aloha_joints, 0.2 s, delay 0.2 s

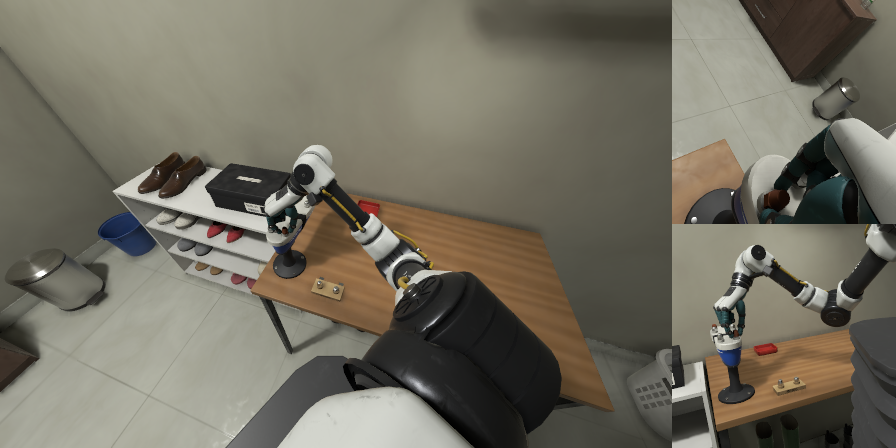R joints 23 38 114 69 -98 -27, 460 -286 210, 0 0 -100, 57 82 0, 7, tips 17 31 124, 16 62 125, 7 44 65, -9 40 58, -22 40 53. Torso joints 384. Base. Head -47 45. Camera 56 -64 687, 47 -51 -72, -73 -68 1
[0.404, 0.666, 1.991, 1.203, -1.715, -0.475, 0.07, 0.017, 0.031, 0.124, 0.016, 0.062, 0.125, 0.007, 0.044, 0.065, -0.009, 0.040, 0.058, -0.022, 0.040, 0.053, 0.384, 0.000, 0.000, 0.000, -0.819, 0.787]

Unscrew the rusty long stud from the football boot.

[0.299, 0.433, 2.196, 0.512, -1.759, 0.134, 0.14, 0.015, 0.027, 0.124, 0.016, 0.066, 0.125, 0.007, 0.044, 0.070, -0.009, 0.040, 0.061, -0.022, 0.040, 0.055, 0.384, 0.000, 0.000, 0.000, -0.817, 0.787]
